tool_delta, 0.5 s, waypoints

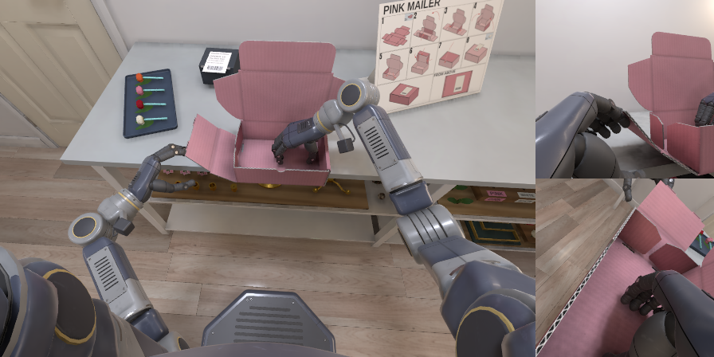R 75 547 409, 0 100 1, -100 0 5, 63, tips 16 7 124, 21 85 125, 4 84 124, -13 86 122, -28 88 109. L -197 505 350, 76 47 45, 3 67 -75, 56, tips 15 -11 125, 21 -82 126, 4 -83 126, -12 -83 122, -27 -85 109. Base. Camera 564, 0 84 54, 100 0 0

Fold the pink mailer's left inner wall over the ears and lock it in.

R502498518500501500498t499502501i500500500m500501501r500500500l500499500 L510473511494501543501t500500500i500500500l500500500 B500500500
